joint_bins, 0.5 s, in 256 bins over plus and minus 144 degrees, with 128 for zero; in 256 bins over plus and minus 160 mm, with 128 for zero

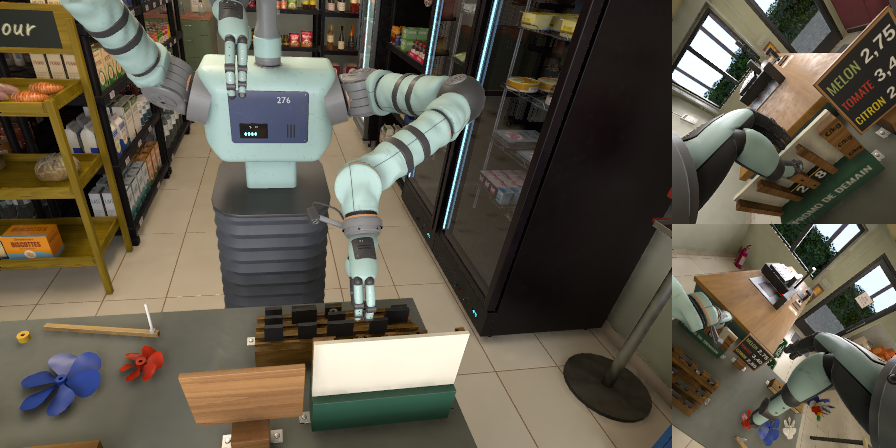R joints 140 55 -85 103 -109 104 -135, 403 -40 540, 0 0 -100, 100 0 0, 81, tips 13 -10 103, 18 89 104, 3 90 105. L joints 98 52 -98 97 69 -65 105, 598 136 238, 15 0 -99, -99 -2 -15, 26, tips 13 -20 104, 17 -59 105, 3 -59 105. Torso joints 302. Base. Camera 1074 9 701, -83 14 -53, 14 99 5

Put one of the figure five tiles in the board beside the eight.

128 128 128 128 128 128 128 255 128 128 128 128 128 128 128 128 128 125 120 127 139 122 113 150 48 128 127 128 128 131 128 128 130 128 128 128 128 128
